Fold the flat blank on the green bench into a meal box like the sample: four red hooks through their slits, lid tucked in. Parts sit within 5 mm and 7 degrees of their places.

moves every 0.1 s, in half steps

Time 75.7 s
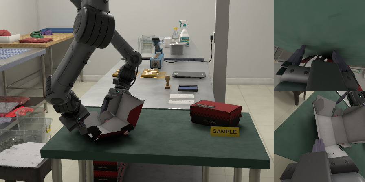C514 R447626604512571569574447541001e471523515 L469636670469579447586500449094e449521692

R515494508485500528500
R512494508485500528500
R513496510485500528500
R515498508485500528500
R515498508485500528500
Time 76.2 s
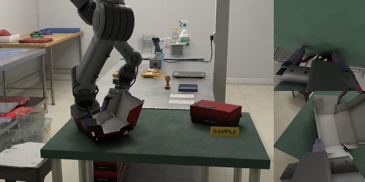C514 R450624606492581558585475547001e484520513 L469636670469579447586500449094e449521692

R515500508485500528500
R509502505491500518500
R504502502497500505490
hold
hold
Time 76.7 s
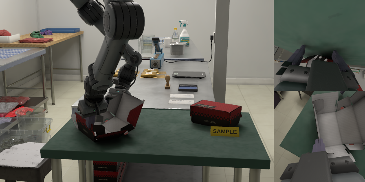C514 R453623607481584552587490548001e489519515 L469636670469579447586500449094e449521692

hold
hold
hold
hold
L485498479498500501500e467508545
L474490462498498501500e436516576
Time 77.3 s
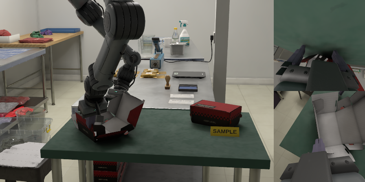C514 R453623607481583552587490548001e490519514 L467636666468578447586500449094e446522696

L473474473e426510577
L476462481e433500566
L472460482
L465464480500500500500
L462472477
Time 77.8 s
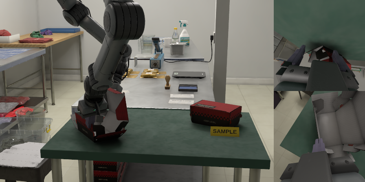C514 R452623607481584552587490548001e490519514 L459626661469579447586500450094e429523714

L461480475
L465492477
L469504482
L480514488
L491520495
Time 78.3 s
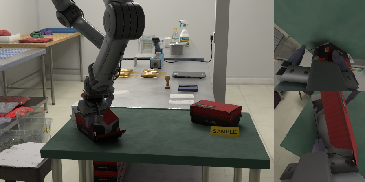C514 R452623607481584551587490549001e490519514 L451626657469579447587500450094e421525716

L495524497
L496524498
L497514500
hold
hold
hold
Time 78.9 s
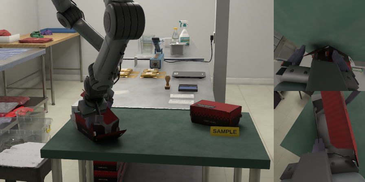C514 R452623607480584551587490549001e490519514 L451630657469579447587500450094e422526714

L510500484500500500500
L518502469500498500500
L523502462
L522500466
L520500468
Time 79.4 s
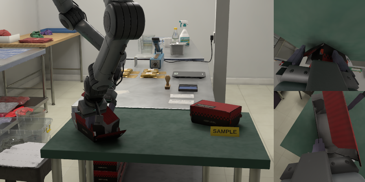C514 R452623607481584551587490549001e490519514 L454630651470579447587500451094e425528709

R500504503 L517502470
L511502478
L508502485
L507502486
L508500485
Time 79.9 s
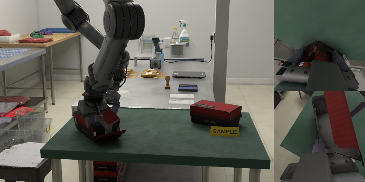C514 R452623607481584551587490548001e490519514 L458631644470579447587500451094e429529705

L508500485
L508502485
L507502489
L507500489
hold
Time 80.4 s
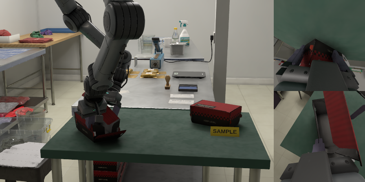C514 R452623607481584551587490548001e490519514 L460631642468579447587501450094e431529702

hold
L503496500499500498500e504494507
R499504506500498500523 L504492507499502498500
L503492510499502498500
hold
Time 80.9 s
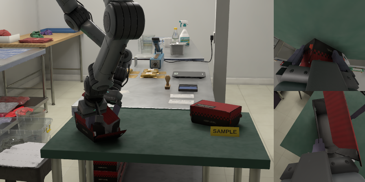C514 R453623607481584551587490548001e490519514 L460630643468579448586500448094e432528704

hold
hold
hold
R500496497502500499500 L500498500
R503476482505500491500 L501492504
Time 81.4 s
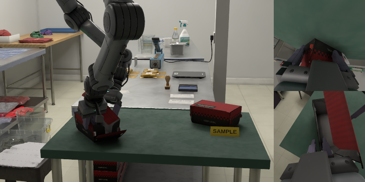C514 R452623607481583552587490549024e490519515 L460629643468579447586500449094e431527704

R507456465507500484493 L504484507
R518460453497500487500 L504476505
R532474450481502493500 L500476503
R541488453469502497500e539472491 L501484504
R543498454464500501493e543480501
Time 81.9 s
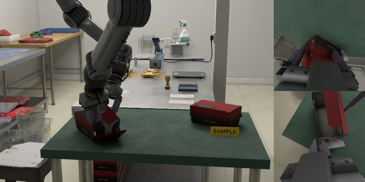C514 R458615595489590542586487550017e495510507 L461624645468579447586500449094e430526708

R548504458463500502493
R547510466461500504495
R549520480461500504497
R553528492461502504497
R555534501461502504500
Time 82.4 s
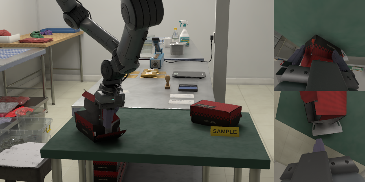C514 R472619587486599509586508550000e502513514 L461624645468579447586500449094e430526708

R553536508461500504500
R541542518470500502500
R526544522480500501500
R510528515
R502508506
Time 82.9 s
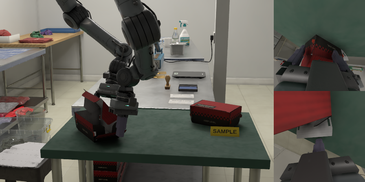C514 R482628591484598486586520547000e501527532 L461624645468579447586500449094e430526708

R500502497498500501500
hold
R500500503
R498498504
R492498512 L498500494
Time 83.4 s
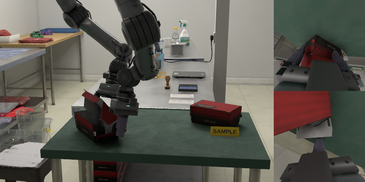C514 R482629591484598485586521547000e501527533 L461624645468579447586500449094e430526708

R484496524 L496500493
R483490527503500500500 L496500495
R486484524504500502500 L499500498
R485482523507500505500 L502500496
R485484526511500507500 L502500496
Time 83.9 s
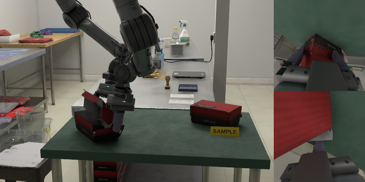C514 R478625598482598489586521547000e500529535 L460624643468579448586500448094e430527707

R486488524515500508500
R488490523519500510500
R488492523520500512500
R488496520519500510500 L502500499
R490498519512500505500
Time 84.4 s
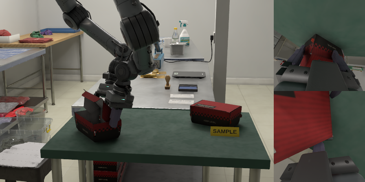C514 R475623604474597503584521550000e500527531 L460624643468579447586500449094e430527707

R490500516 L500500497
hold
R496498508
hold
R498498507501502502500
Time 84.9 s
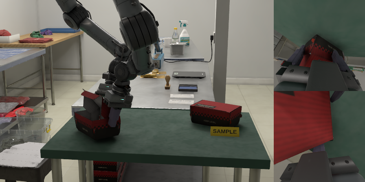C514 R474623605473596506584520551000e500527531 L460624643468579448585501448094e430527707

hold
hold
R497506505
R497512505 L505500493
R495512507
